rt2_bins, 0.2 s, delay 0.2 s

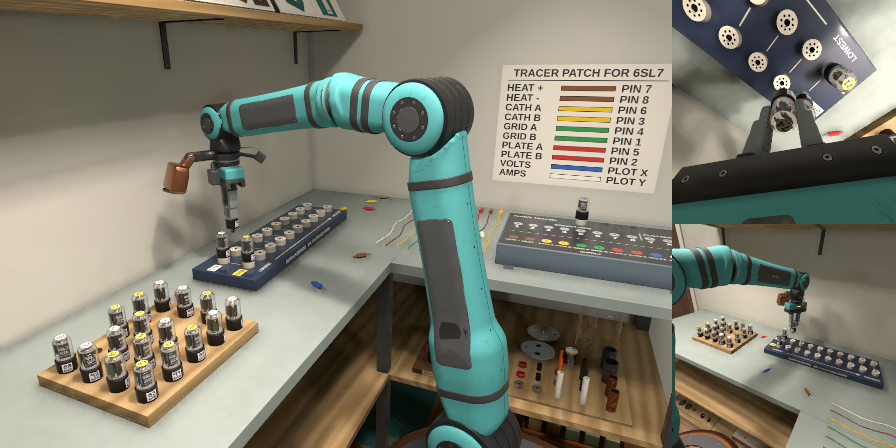R 619 -380 150, 0 0 -100, -62 79 0, 27. Base. Camera 227 745 514, 11 -94 -33, -99 -11 -2

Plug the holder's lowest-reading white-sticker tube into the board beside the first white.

0 128 127 118 129 126 130 254 128 128 128
